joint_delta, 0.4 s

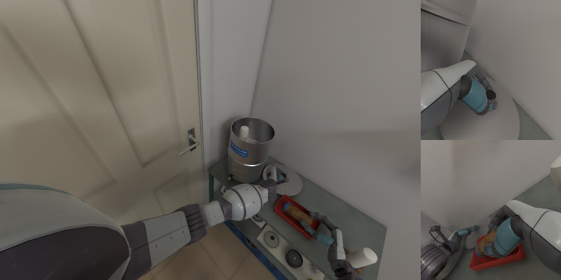R joints -9 30 -8 94 -42 8 148, 561 -275 83, 55 79 -27, 82 -57 0, 46, tips 21 24 154, 30 90 155, 6 90 155. L joints 36 1 -48 56 -38 -29 139, 809 -150 42, 52 -67 -54, -79 -61 0, 11, tips 21 -36 153, 23 -80 154, 9 -56 78. Torso joints 570. Base. Camera 102 35 856, 68 30 -67, 41 -91 0

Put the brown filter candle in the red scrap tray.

R511695384636642296474524t500488500i500515500m500514500 L500500500499497501502489t502472490i505528490m500500500 B500500500
